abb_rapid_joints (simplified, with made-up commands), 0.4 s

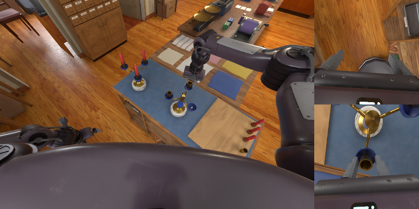R joints 88 21 -107 60 -74 8 144, 595 -160 975, 0 1 -100, 22 97 1, 41. L joints 48 107 -104 137 -25 -40 -48, 233 394 921, 25 18 -95, 58 -82 0, 110. Torso joints 847. Base. Camera 121 8 1540, 48 4 -88, 8 -100 0
T_ROB_R: MoveAbsJ [88.4,20.7,-106.7,60.0,-73.7,7.8,143.6], v10, fine, tool0;
T_ROB_R: g_MoveTo 40.8;
T_ROB_L: MoveAbsJ [47.7,107.4,-103.6,137.1,-24.5,-40.0,-47.9], v10, fine, tool0;
T_ROB_L: g_MoveTo 110.0;
Set_torso [846.9];
Set_base [0.0,0.0,0.0];

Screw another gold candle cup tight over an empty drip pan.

T_ROB_R: MoveAbsJ [88.9,20.6,-108.4,60.3,-72.5,8.6,138.4], v20, fine, tool0;
T_ROB_L: MoveAbsJ [47.5,106.9,-104.0,136.7,-23.9,-40.2,-48.2], v10, fine, tool0;
Set_torso [849.7];
Set_base [0.1,-0.1,0.0];
